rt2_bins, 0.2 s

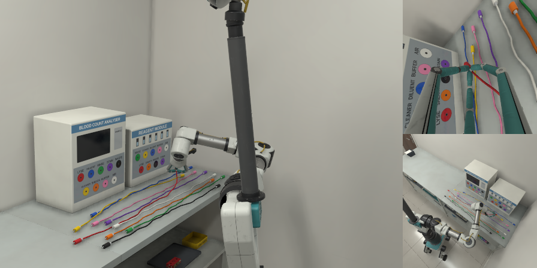R 432 -755 975, 21 -77 -60, -14 58 -80, 5, tips 0 -8 198, 8 4 199, -8 4 199. Base. Camera -2 1280 1660, 15 -96 -23, -98 -17 6

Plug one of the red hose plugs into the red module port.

0 137 138 129 127 128 159 255 128 128 128 128 128 128 128 128 128 128 128 128
